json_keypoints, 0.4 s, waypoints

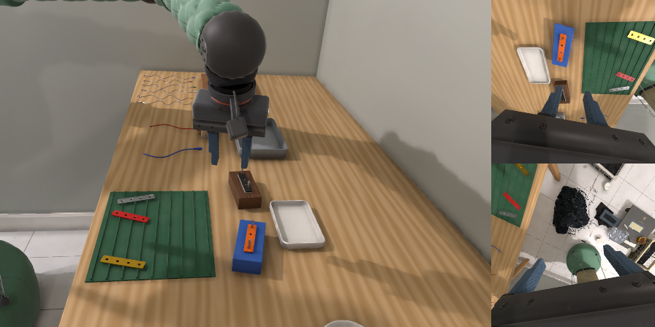R 641 18 268, 0 0 -100, 0 -100 0, 110. L 980 333 173, -15 21 -97, -81 -58 0, 40. Camera 1376 -110 498, -55 68 -49, 74 66 8
{"right": {"points": [641.4, 18.6, 388.5, 641.1, 83.3, 268.3, 641.2, -46.7, 268.6]}, "left": {"points": [998.3, 307.7, 289.2, 955.9, 315.4, 173.3, 1004.5, 350.5, 173.4]}}

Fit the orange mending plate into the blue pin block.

{"right": {"points": [641.5, 18.0, 388.1, 641.0, 82.7, 267.9, 641.2, -47.3, 268.2]}, "left": {"points": [997.1, 307.9, 291.7, 954.3, 315.5, 175.9, 1002.9, 350.7, 175.8]}}
